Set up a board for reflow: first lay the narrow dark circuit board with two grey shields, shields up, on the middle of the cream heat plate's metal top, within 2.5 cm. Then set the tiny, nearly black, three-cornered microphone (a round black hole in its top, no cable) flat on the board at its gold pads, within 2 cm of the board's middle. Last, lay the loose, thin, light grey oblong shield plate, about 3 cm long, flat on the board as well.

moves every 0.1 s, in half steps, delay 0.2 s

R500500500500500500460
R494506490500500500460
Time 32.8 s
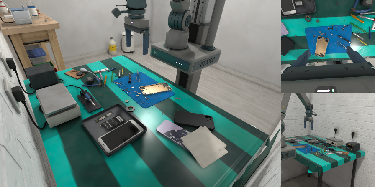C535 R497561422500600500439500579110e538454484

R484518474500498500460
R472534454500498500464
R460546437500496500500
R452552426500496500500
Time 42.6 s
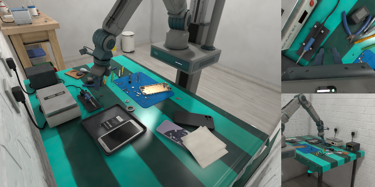C535 R453604408475597506524500597025e518488443

R500508500
hold
hold
R499516502500498500495
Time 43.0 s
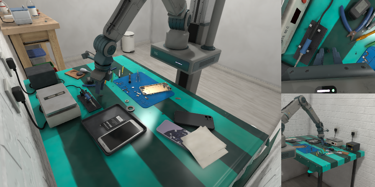C535 R453607408475597508528500596025e518490442

R499530502500496500500
R499534502
R500526500
R500514500
hold
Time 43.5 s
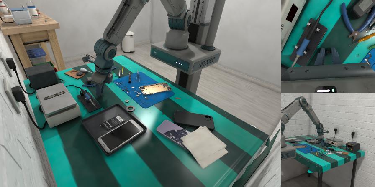C535 R452612408475597507526499596020e517493440

hold
R500504500500500500489
hold
hold
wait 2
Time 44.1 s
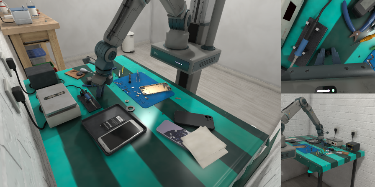C535 R452613408475597507526500596020e517493440

hold
R501496503
R501482503
R500458500500492500500
R499438497500480500500
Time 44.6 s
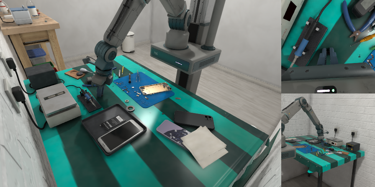C535 R453613408475597507526500596010e517492441

R487432491500468500500
R470438480500462500500
R449448467500460500500
R434458457500460500500
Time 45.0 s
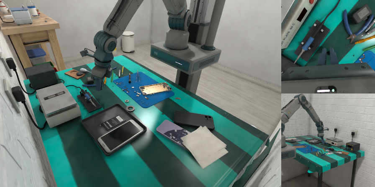C535 R451601407474597503511500599010e516485447

R428464452500458500500
R426468451500458500500
R426472451500458500500
R424478450500460500500
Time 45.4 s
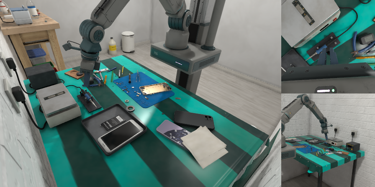C535 R436591396475597495478500598010e507489451

R424486447500460500500
R422494446500460500500
R431504455497462501500
R451514468497466501500
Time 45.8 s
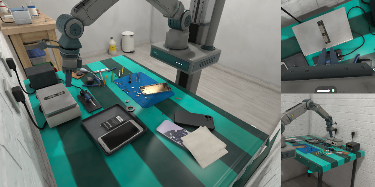C535 R421588386478597488451499587010e494504451

R473520482499474502500
R491524491499486502500
R497524496
R500518500
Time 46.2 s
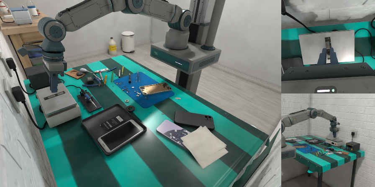C535 R414591381480597484436500577010e489518450

R500512500500500500500
hold
R500502500500500500507
hold
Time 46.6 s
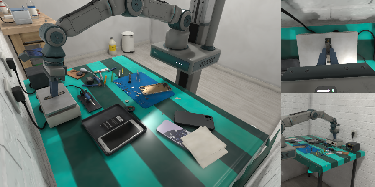C535 R414594381480597483436500577010e488519450

hold
hold
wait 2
R500482500
R506466501501502498500
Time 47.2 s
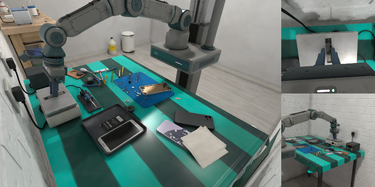C535 R414595381480597483436500577017e488519450

R534462504501508498500
R569474511502514496511
R596484515505516496500
R607494519505516496500e552406509
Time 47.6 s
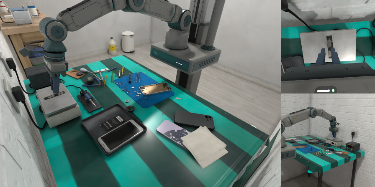C535 R421589382481597485440500580028e492508451

R610506518503516495500e554418508
R612510519503516495500e555432501
R612512519504518493500
R613512517504516493500
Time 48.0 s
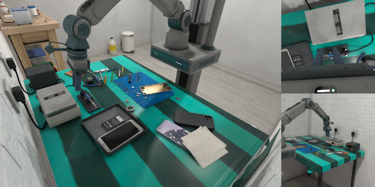C535 R446589387482598490450500587028e504491452

R613512517503516495500
R613512517503516495500
R611512516504516493500
R610510518504516493500
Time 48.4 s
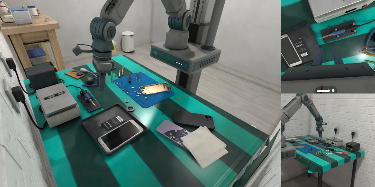C535 R466591390485599493460500592028e516481451

R610512518503518495500
R613512517501518494500
R611512516501516494500
R611510516502516492500
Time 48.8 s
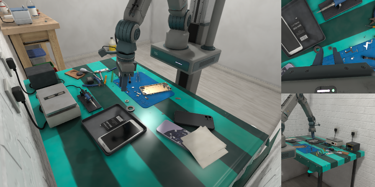C535 R489594394488599496471500596028e528474451

R613510515501516494500
R613512517503516495500
R613512517501516494500
R611512516501516494500
